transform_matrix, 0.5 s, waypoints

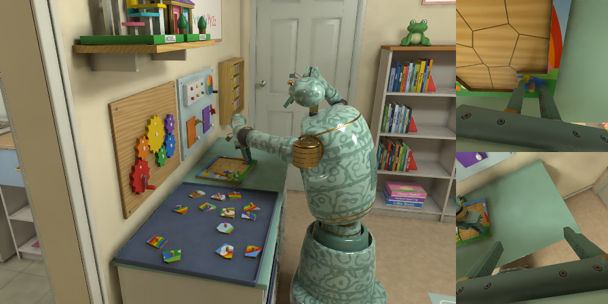R 391 -397 298, 56 0 -83, 1 -100 0, 110. L 524 -110 35, -31 6 -95, -18 -98 0, 25. Base. Camera -98 1433 686, 41 -85 -34, -90 -43 -1
right matrix: 0.828 0.005 0.560 0.391 0.004 -1.000 0.004 -0.397 0.560 -0.001 -0.828 0.298; gripper: 0.110
left matrix: 0.932 -0.183 -0.312 0.524 -0.174 -0.983 0.055 -0.110 -0.316 0.003 -0.949 0.035; gripper: 0.025
base: 0.000 0.000 0.000

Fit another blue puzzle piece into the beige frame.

left matrix: 0.933 -0.181 -0.313 0.527 -0.172 -0.984 0.054 -0.108 -0.317 0.003 -0.948 0.052; gripper: 0.026
